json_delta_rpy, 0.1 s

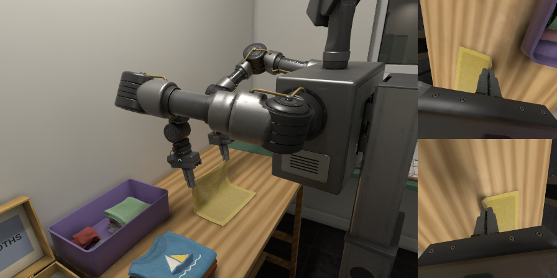R 484 -101 131, -22 -2 -98, -97 -9 22, 3. L 462 151 132, -22 -2 -98, 97 9 -22, 3. Base. Camera -161 784 662, 59 -71 -37, -78 -63 -4

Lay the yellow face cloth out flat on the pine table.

{"right": {"position": {"x": 11.2, "y": 1.2, "z": -13.9}, "grip": 0.04}, "left": {"position": {"x": 10.8, "y": 1.0, "z": -13.8}, "grip": 0.04}}
